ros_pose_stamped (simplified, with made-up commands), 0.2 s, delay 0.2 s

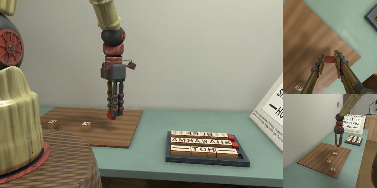R 531 -224 92, 0 2 -100, -88 -48 -1, 32. Base. Camera -392 -195 386, 96 -14 -25, -14 -99 0
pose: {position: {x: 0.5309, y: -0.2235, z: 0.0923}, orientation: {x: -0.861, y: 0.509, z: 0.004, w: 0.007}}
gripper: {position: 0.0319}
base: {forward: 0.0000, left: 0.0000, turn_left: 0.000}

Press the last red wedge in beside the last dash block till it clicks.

pose: {position: {x: 0.4572, y: -0.3219, z: 0.0927}, orientation: {x: -0.805, y: 0.594, z: 0.005, w: 0.003}}
gripper: {position: 0.0232}
base: {forward: 0.0002, left: 0.0001, turn_left: 0.000}
